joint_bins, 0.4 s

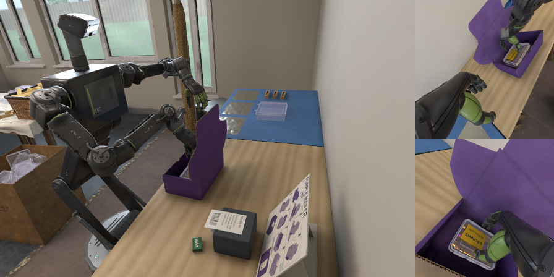R joints 56 11 -64 95 22 -94 64, 521 19 97, 0 0 -100, 100 0 0, 56, tips 15 11 124, 24 82 125, 6 82 125, -10 41 63, -21 38 58. L joints 57 80 -46 130 77 -68 25, 402 272 217, 0 0 -100, -91 42 -1, 60, tips 15 -9 124, 21 -84 125, 4 -84 125, -12 -85 122, -27 -87 109. Torso joints 420. Base. Camera 971 -785 658, -39 80 -46, 91 40 -8

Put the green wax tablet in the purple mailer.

115 165 150 181 128 96 150 152 128 127 128 128 128 128 128 129 128 128 128 129 128 129 129 128 128 128 128 128 128 128 158 128 128 128 128 128 128 128 128 128 128 128 128 128 128 128 128 128 128 128
